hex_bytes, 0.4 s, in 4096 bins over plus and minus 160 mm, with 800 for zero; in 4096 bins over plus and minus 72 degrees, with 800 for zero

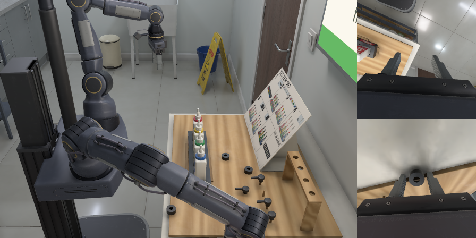R 188 888 699, -1 87 49, -99 -10 14, 46. L -101 612 1443, 0 100 0, -31 0 95, 67. Base. Camera 907, 0 53 85, 100 0 0

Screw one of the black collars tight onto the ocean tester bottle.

8027FC805800800800D44800800800800800800631800800800
